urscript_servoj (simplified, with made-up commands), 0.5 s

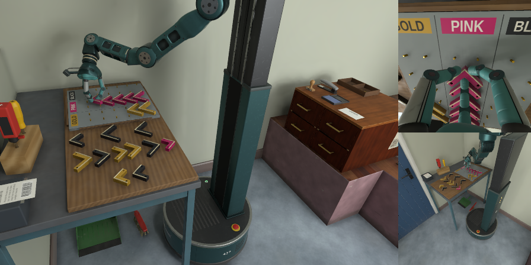R joints 39 43 58 48 -105 92, 528 -243 923, 4 11 -99, -49 -86 -12, 17, tips 0 -17 152, 15 9 152, -14 8 152. Torso joints 720. Base. Camera 559 945 1487, -37 -75 -55, -91 40 6
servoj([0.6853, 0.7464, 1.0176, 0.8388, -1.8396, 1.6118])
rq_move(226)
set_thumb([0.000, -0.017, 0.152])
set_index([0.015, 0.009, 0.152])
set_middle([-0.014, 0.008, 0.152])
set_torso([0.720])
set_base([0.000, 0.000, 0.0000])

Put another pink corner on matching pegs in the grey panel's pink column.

servoj([0.6854, 0.7448, 0.9923, 0.8336, -1.8217, 1.5912])
rq_move(251)
set_thumb([0.000, -0.008, 0.148])
set_index([0.005, 0.005, 0.147])
set_middle([-0.002, -0.001, 0.145])
set_base([0.000, 0.000, -0.0001])
